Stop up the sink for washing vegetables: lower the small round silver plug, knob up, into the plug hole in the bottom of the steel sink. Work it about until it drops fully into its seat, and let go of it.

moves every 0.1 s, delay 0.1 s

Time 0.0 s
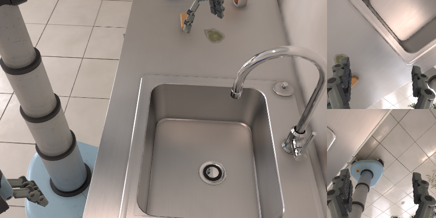C550 R429657312500600499424500435104e379627369 L529654461500600500424500435104e496597534

hold
R500502500 L500502500
R500509500e500509500 L500509500e500509500
R500518501e500518500 L499517500e500517500
R499525501e499523501 L499524500e499524500
R500524500e499522501 L500525500e498525499
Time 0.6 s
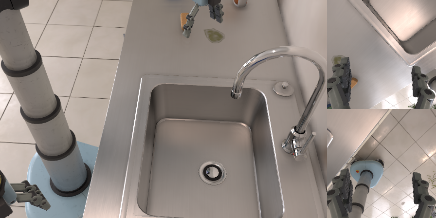C550 R429663312500600499424500435104e379631369 L529660461500600500424500435104e496601534

R499523500e499522500 L500524500e498524499
R500521500e500521500 L500521500e500522500
R500520500e500521500 L500520500e501520500
R500516500e501521499 L500516500e503515502
R500508500e501515499 L499508500e504507502
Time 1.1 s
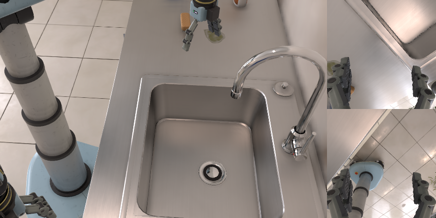C550 R429675312500600499424500435104e379642370 L529672461500600500424500435104e495614533

hold
hold
hold
hold
L511502497499497498489
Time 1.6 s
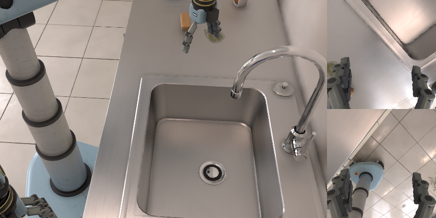C550 R429676312500600499424500435104e379646369 L529673461500600500424500435104e496615534

L523504494498493496478
L535507490496489494500
L544509488495486493473
L550510487495484492500
L553510486496484491487
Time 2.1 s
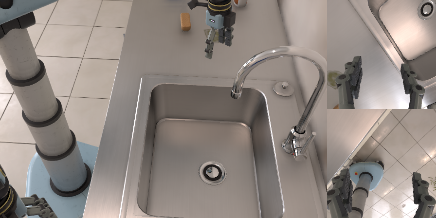C550 R429676312500600499424500435104e379646369 L545676457508600495437501423072e496623527

L554510485496483490500
L554509485496483490486
L554509485496483490500
L554510485496483490500
L553510486496483490500
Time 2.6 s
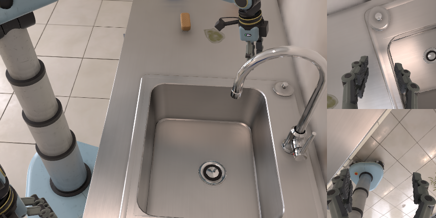C550 R429676312500600499424500435104e379646369 L573682449525597493463503407052e498633506

L550510487496483490500
L542509489497485491500
L533509492497487492500
L523507495498490493500
L515506497499492495500
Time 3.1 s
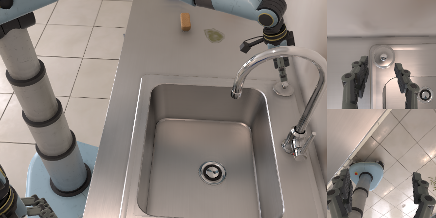C550 R429676312500600499424500435104e379646369 L595688443539592496488500401052e503631485

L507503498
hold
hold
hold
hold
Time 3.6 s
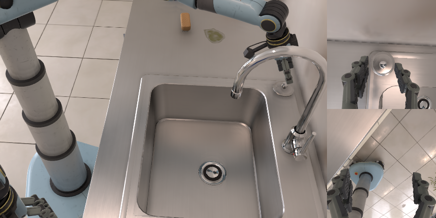C550 R429676312500600499424500435104e379646369 L598689442542591497493500400052e504630481

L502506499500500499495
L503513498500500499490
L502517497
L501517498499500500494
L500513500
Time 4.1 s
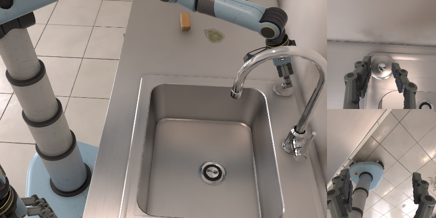C550 R429676312500600499424500435104e379646369 L599694441542591497493500400040e504630478

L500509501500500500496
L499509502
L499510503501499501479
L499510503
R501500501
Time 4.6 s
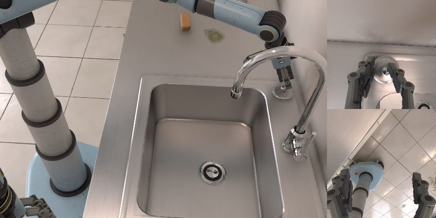C550 R428676312500600499424500435104e379646369 L599696439543590495493497400019e504629476

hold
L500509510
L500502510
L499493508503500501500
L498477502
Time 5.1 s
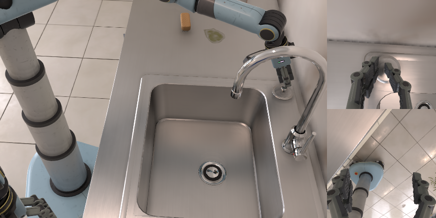C550 R429676312500600499424500435104e379646369 L599696441542590496494498400012e504629477

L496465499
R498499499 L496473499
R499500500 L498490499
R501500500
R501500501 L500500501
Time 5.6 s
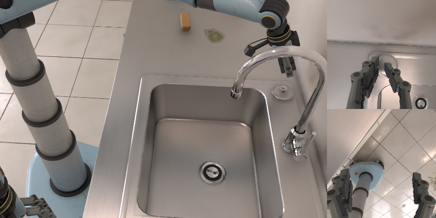C550 R429676312500600499424500435104e379646369 L598686441542591497493500400012e504630481

L499499501
L499499500500500500538
L499501496
L499504491500500500533
L498510491
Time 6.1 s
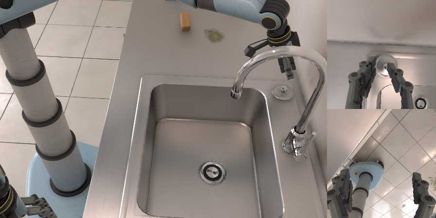C550 R429676313500600499424500435104e379646369 L598686440542591497493500400030e504630481

L498516493500500500508
L499519496
R500499500 L500519498
L499517499500500500497
L499513500500500500495
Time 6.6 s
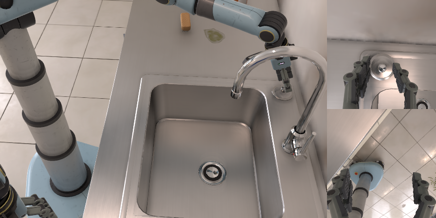C550 R429676312500600499424500435104e379646369 L597695437542591497493500400043e503630475

L499509501
L500506501
L500503500
hold
L499500500
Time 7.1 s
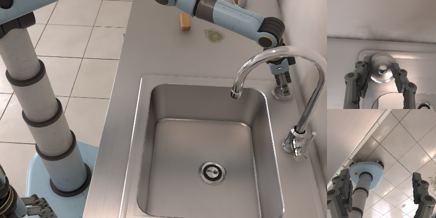C550 R429676312500600499424500435104e379646369 L597699437542591497493500400040e504629474

hold
hold
hold
L500500500500500500473
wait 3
L499499501
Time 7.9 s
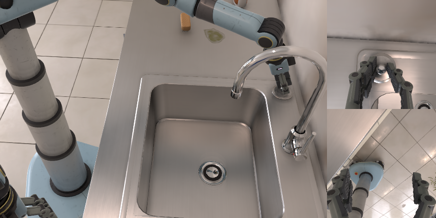C550 R429676312500600499424500435104e379646369 L597699437542591497493500400021e504629473

hold
L500495500500500500491
L500488500
L499477500
L497466500
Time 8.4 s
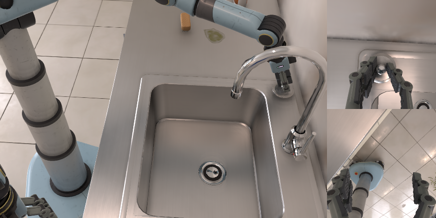C550 R429676312500600499424500435104e379646369 L597694437542591497493500400020e503630476

L497469500
L498483500
hold
hold
hold
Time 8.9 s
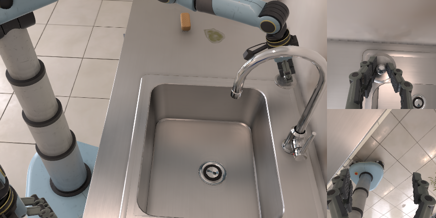C550 R429676312500600499424500435104e379646369 L596686437542591497493500400020e503631479

L491499494500501499500
L481499487500502499500
L470500481501504500500
L464500476501505500500
L459502473500506500500
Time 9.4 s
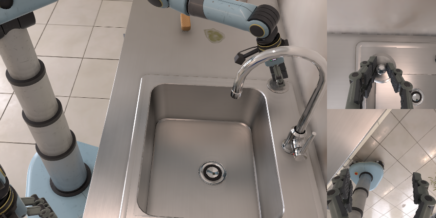C550 R429676312500600499424500435104e379646369 L587686431543590496489501401020e499635480

L456505471500506500500
L457510471500506500500
L459516470500506501500
L462523471500506501500
L466529472499506500500
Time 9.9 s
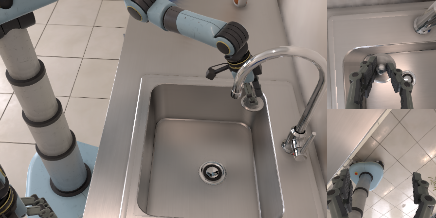C550 R429676312500600499424500435104e379646369 L566691416542590492479501402020e486646477

L470533473499506500500
L473535473500505500500
L475537473500505500500
L476538473500505500500
L477539474500506501500
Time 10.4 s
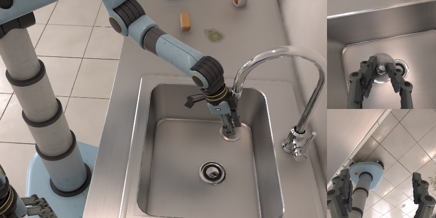C550 R429676312500600499424500435104e379646369 L550711400541590487469501405020e471652465

L478538475500506501500
L481534479499505500500
L485530483499504500500
L490523488500503500500
L493516493500502500500
